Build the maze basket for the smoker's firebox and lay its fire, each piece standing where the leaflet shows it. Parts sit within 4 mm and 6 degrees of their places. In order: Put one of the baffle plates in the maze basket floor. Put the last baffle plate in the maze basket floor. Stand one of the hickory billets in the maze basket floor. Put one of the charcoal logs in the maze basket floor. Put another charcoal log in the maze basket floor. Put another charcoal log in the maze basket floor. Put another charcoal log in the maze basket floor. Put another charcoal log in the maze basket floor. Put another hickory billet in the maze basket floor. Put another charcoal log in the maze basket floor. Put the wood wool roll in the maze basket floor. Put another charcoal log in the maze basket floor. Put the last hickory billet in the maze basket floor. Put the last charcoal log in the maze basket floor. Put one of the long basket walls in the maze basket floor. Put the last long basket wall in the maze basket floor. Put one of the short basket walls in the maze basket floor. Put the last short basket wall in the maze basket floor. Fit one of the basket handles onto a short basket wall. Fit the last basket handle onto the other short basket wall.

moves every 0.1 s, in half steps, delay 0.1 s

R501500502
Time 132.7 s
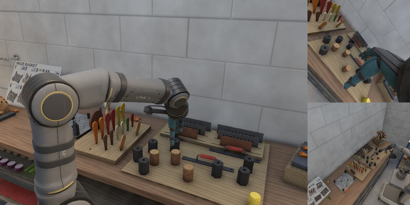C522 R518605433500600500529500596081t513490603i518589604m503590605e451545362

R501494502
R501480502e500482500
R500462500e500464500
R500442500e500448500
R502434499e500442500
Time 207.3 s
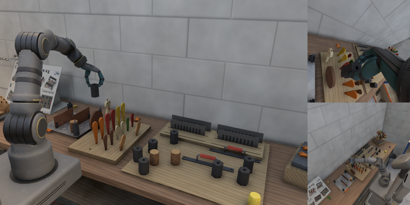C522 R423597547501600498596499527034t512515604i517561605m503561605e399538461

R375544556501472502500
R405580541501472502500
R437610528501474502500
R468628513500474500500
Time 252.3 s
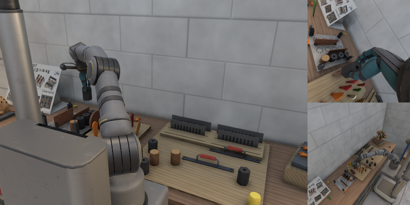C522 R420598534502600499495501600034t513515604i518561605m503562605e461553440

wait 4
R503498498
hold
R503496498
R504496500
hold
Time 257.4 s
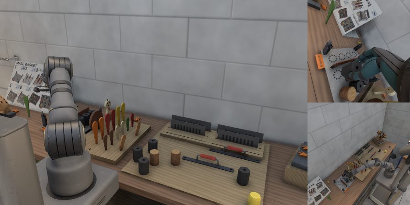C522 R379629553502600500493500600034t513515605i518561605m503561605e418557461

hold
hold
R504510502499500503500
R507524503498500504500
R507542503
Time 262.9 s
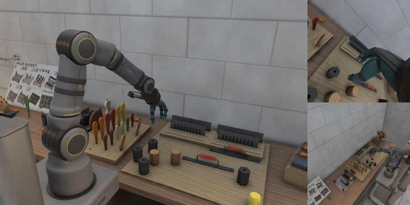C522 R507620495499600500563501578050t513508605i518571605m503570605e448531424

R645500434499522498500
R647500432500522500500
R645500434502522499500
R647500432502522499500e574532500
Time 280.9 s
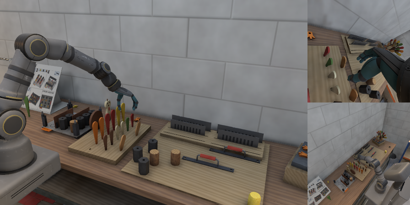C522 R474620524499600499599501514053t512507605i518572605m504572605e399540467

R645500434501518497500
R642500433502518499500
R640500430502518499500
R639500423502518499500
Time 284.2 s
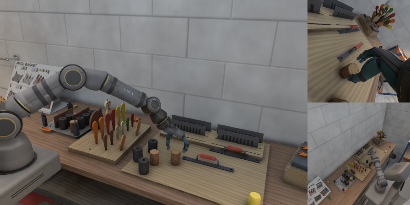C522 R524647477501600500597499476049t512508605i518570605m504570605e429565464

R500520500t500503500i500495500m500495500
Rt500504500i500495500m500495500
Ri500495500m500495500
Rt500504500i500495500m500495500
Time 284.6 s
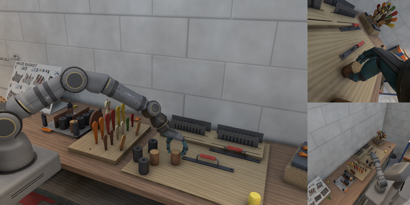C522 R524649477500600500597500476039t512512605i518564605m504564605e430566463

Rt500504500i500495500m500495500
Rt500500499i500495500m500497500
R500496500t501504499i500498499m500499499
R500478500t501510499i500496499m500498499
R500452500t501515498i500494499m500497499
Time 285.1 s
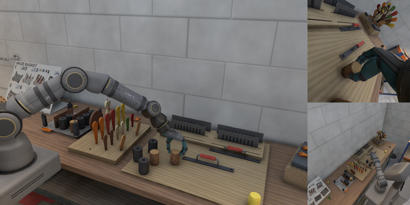C522 R524649477500600500597500476036t513512604i518560605m504561605e430566463

R498418501500498500500t501513498
R495390503500496500500t500513498i499491498m500494499
R480374513500492500500
R462368526500488500500
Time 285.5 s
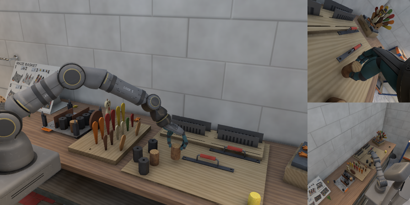C522 R524638477501600500597500477034t513515604i518561605m504561606e427559461

R436380545500484500500
R412398563498482501500
R395420577498480501500
R385436583498480501500
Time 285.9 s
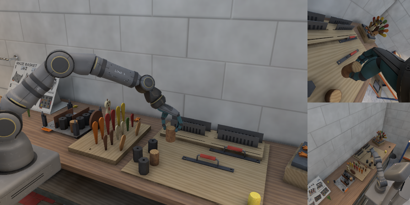C522 R514620484501600500599499485034t512514605i517560605m503561606e416547460

R380444586498480501500
R378448587498480501500
R377450590500480500500
R376452591501480502500
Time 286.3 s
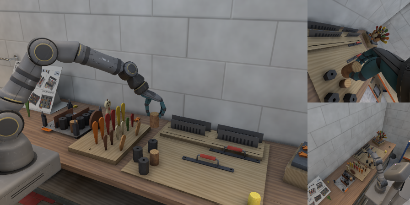C522 R497611497501600500600499495034t512514605i517560605m503561606e403538459

R376456591501480502500
R376458591499480503500
R374464590498480501500
R376470591498480501500
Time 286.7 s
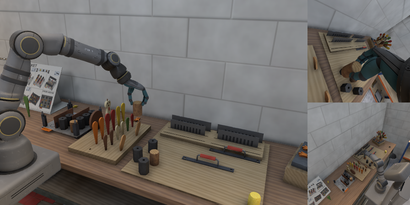C522 R478604510501600500600499506034t512514605i517560605m503561606e394534457

R372480593498480501500
R374488592500480500500
R372498593498480501500
R374506592500480500500
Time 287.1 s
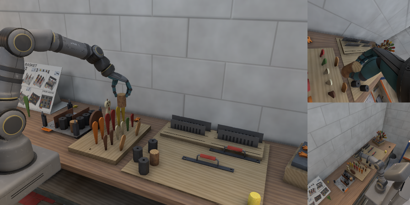C522 R461601523501600499599499515034t512514605i517560605m503561606e389533457

R372514593498480501500
R374524592500480500500
R376530591500480500500e494512535
R377538590501480502500
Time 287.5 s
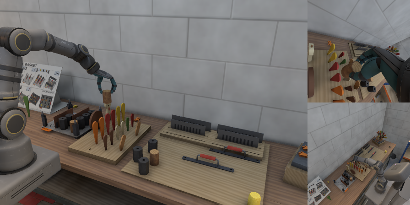C522 R442603537501600499597499525034t512514605i517560605m503561606e386533459

R379544589501480502500
R378548587499480503500
R378550587500478500500
R378550587500478500500
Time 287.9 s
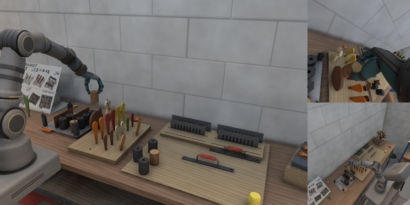C522 R421610552501600499593499536034t512514605i517560605m503561606e384537469

R380552586500478500500
R382552587500480500500
R390558580501480502500
R403562571501480502500
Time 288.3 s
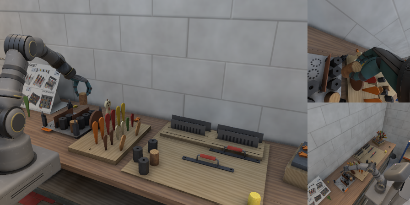C522 R403618566502600499589499546034t512514605i517560605m503561606e381544480

R425566553501484502500
R450564537500486500500
R472548520
hold
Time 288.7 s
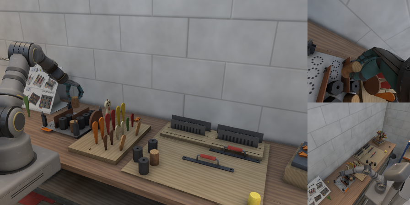C522 R391628574501600498584500554034t512514605i517560605m503561606e378550487

hold
hold
hold
hold
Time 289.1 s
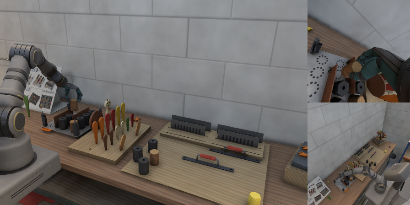C522 R390630575501600499584500555034t512514605i517560605m503561606e378551487

hold
hold
R503498498
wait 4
R506508501501500502500
R507518500t499513498m500494498
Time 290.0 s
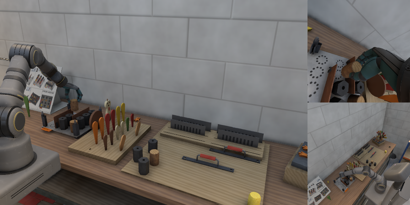C522 R390630575501600499584500555034t512514605i517560605m503561606e378551487

R507538500
R506552501
R503564501
R503568501
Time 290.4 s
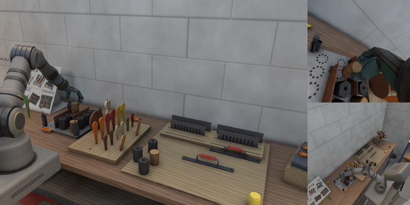C522 R391637575501600499584500555034t511514605i517560605m503561605e378554489

R502562499
R500552500
R500540500
R502528499t501510499i500494499m500496499
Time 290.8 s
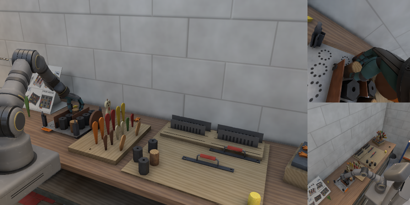C522 R391646575501600499584500555034t511514605i517560605m503561605e377557492

R502518499t500503500i500498500m500499500
Rt500499500i500501500m500501500
R502502499t500499500i500501500m500501500
Rt500499500i500502500m500502500
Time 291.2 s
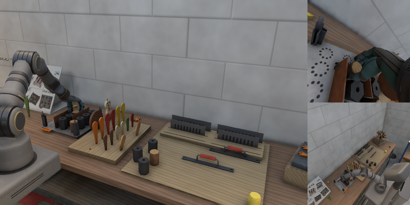C522 R391648575501600499584500555037t511512605i518561605m503562606e377558493

Rt500498500i500503500m500503500
Rt500496500i500505500m500506500
Rt501497500i500505500
Rt501500500
hold
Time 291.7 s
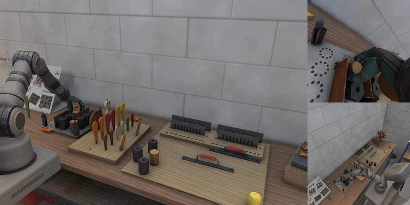C522 R391648575501600499584500555045t512510605i518567605m503568606e377558493

Rt501502500
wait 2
R502476499
R503452498t500497500i500503500m501503500
R511420488501506502500
R523402473501514502500i500503500e516448459
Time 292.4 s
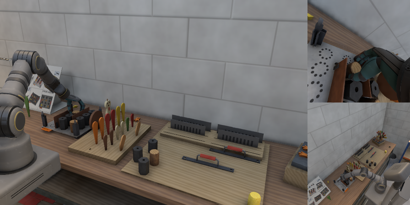C522 R391645575501600499584500555047t512510605i518569605m503569606e377556491

R547402447500522500500t500499500e521436444
R568410424500526500500
R586424405500530500500
R594436395500532500500
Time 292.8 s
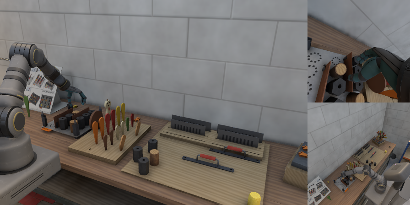C522 R398630567500600500589500546050t512508605i518570605m504571606e380546482

R598442390498532501500
R600446389498532501500
R602448388498532501500
R602450385499532498500
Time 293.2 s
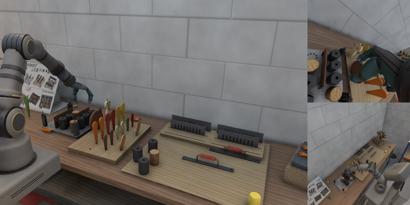C522 R412621551500600500595500531050t512508605i518571605m504571606e382537469

R602454385499532498500
R604460384497532499500
R604468384498532501500
R604476384498532501500
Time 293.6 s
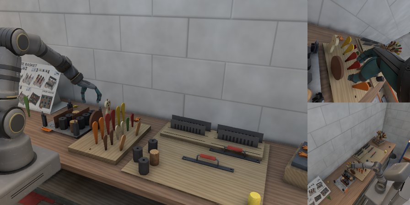C522 R425615536500600500599500517050t512508605i518571605m504571606e383533461

R606486383500532500500
R606496383500534500500
R606506383500532500500
R606514383500532500500
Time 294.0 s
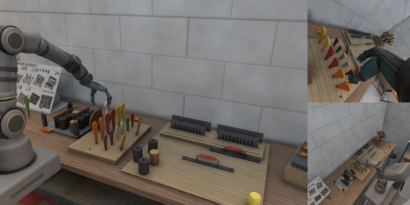C522 R443612516500600500600500498050t512508605i518571605m504571606e384531451

R604524384500532500500
R602532385500532500500
R600540386500532500500
R599548387499532498500
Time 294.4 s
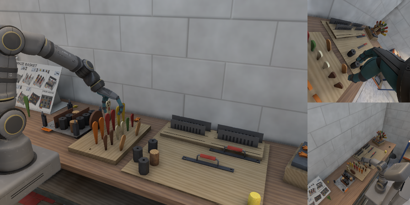C522 R459616499500600501598501481050t512508605i518571605m504571606e386531451

R599552387499532498500
R600554389499532498500
R598556390500532500500
R597558391500532500500
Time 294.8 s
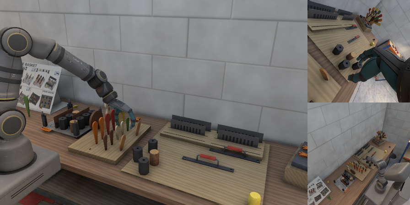C522 R472623484500600500594500467050t512508605i518571605m504571606e391532453

R589562398500532500500
R581566411499532498500
R562566430499528498500
R544562450499524498500
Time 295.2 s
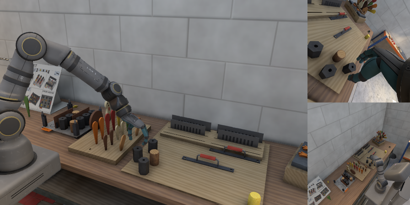C522 R485632468499600500588501452050t512508605i518571605m504571606e402538459

R526546469500518500500
hold
hold
hold
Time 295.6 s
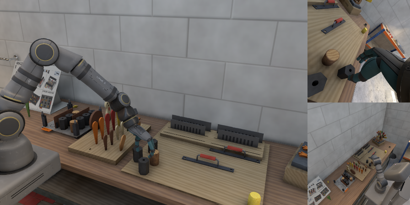C522 R491640462499600500581501442050t512508605i518571605m504571606e409543462

hold
R501500502
R501502502
R501512502499498498500
R498524501499496498500
R498536501
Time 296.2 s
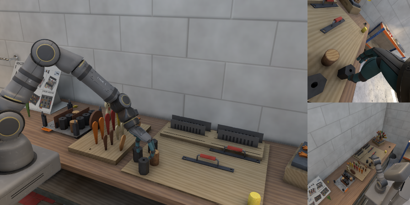C522 R491641462500600500581500442050t512508605i518571605m504571606e410544463

R500540500499496498500t500502500i500497500m500497500e514518515
R500538500t500504500i500495500m500495500
R500530500i500495500m500495500
R500520500t500504500i500495500m500494500
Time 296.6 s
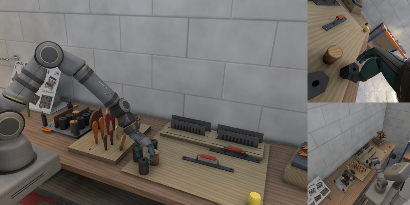C522 R491646462500600500583500444047t512509605i518568605m504569606e411546465

Rt500504500i500495500m500494500
Rt500504500i500495500m500494500
Rt500504500i500495500m499494500
Rt500499500i500495500m499499500
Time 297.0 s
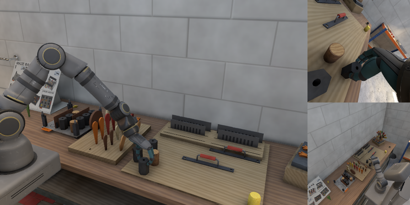C522 R491649461501600500583499444036t512513605i518562605m504561606e412547466

Rt500504499i500498499m500498499
Rt501509499i500496499m500497499
Rt501515497i500494498m500496498
R498500501i500493499
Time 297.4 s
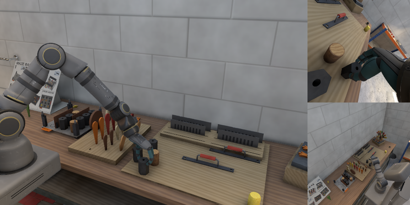C522 R491649461501600500583499444035t513513605i518560605m503560606e412547466

R497502502t501514498i500492499m500495499
Rm501494499
hold
Rt500512498i499491498
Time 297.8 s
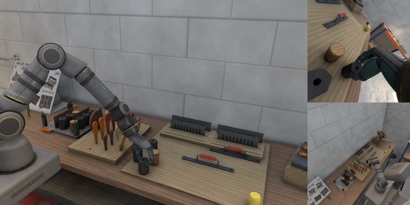C522 R491649462501600500583499444034t513515604i518561605m504561606e412547467

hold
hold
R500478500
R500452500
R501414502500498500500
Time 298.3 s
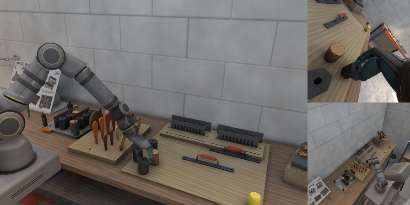C522 R491647462501600500583499444034t512514604i517560605m504560606e411546465

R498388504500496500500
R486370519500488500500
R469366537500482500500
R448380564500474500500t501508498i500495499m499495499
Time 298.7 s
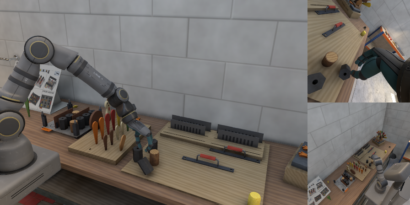C522 R489629464501600500585499448017t513525603i517553604m504555604e403538458

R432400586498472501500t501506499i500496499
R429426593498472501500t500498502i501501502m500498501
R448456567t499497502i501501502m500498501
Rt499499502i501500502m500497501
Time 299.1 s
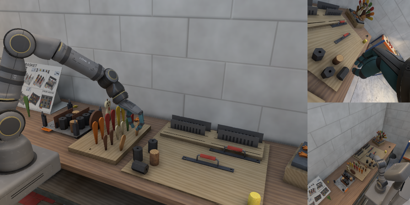C522 R479616476501600499592499460013t513526604i518552605m504552605e393532452

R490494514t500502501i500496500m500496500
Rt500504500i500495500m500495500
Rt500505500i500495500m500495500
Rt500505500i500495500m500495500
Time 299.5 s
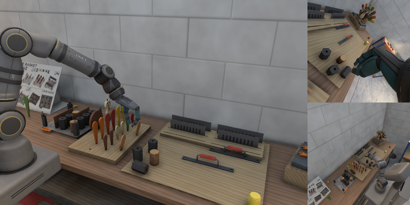C522 R478615478501600499592499461005t513529604i518547605m503547605e392532451

Rt500504500i500495500m500495500
R503506501t500504500i500496500
R509522506t500505500
R516546511500504500500t500501499i499497499
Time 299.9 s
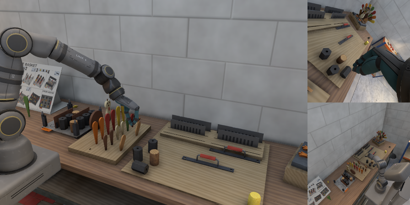C522 R478616478501600499592499461000t513534605i518543606m503542605e392532452

R523572518500512500500t501506498i499494498m500498499
R528590522500522500500i499495498m500499499
R528598522500534500500t500495500i500507501m500509501
R525596520502540499500t500480501i501522501m500520502
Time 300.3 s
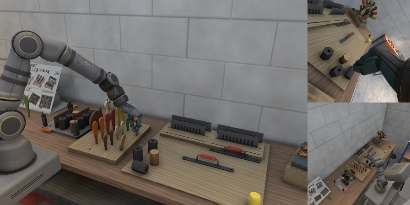C522 R482628481500600499588499453000t512533604i517541605m503543605e399537461

R519586514502542499500t501478501i501526501m500528501
R511570510502536499500t500479500i500521499m500521499
R506546506500524500500i500513498
hold
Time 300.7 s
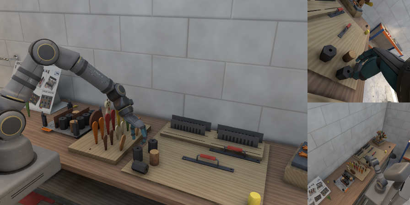C522 R484639483500600500577499437045t513511605i518567606m503569605e406545470

hold
hold
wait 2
R499512498501500502500
R497524499503500501500
